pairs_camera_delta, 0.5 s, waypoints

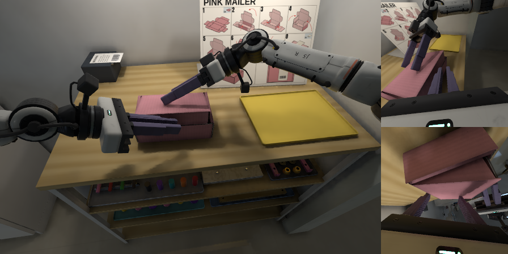R -56 -95 538, -84 40 36, -19 40 -89, 91. L -43 -2 447, 81 4 58, 44 61 -66, 13. Head -8 48. Camera 424, 0 -67 -74

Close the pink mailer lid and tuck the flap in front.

R: position x=+2 y=+12 z=+5 rotation rx=+13.5 ry=-1.2 rz=+0.9 grip=-1 | L: position x=-60 y=-24 z=-12 rotation rx=-6.2 ry=-1.6 rz=-14.0 grip=+28 | head pan=+0.0 tilt=-0.1
